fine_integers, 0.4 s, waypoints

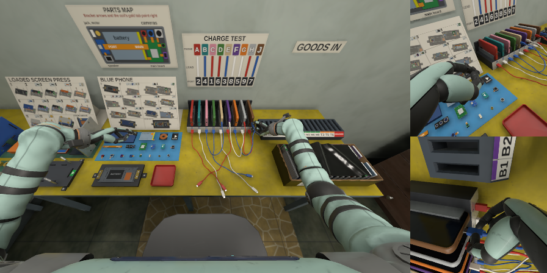R 612 -258 890, 70 71 -6, -10 1 -99, 2, tips 14 29 90, 15 49 92, 6 38 53. L 395 300 1010, -12 -56 -82, -98 20 0, 0, tips 28 -66 79, 24 -92 102, 5 -34 54. Base. Head 0 49. Camera 97 0 1441, 62 0 -79, 0 -100 0
61189,-25755,88952,-15105,6932,-5344,229,1410,2904,9046,1520,4946,9232,563,3840,5292,39468,29959,101047,16610,-20217,5222,0,2778,-6563,7899,2413,-9240,10203,471,-3366,5376,0,0,0,-29,8501

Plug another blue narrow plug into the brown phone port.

61589,-25556,88952,-15141,7007,-5275,0,1830,5485,7137,2121,2533,7132,570,3743,5284,39558,29963,101016,16608,-20211,5221,0,2722,-6526,7992,2411,-9200,10148,470,-3423,5349,-4,-23,0,-23,8498
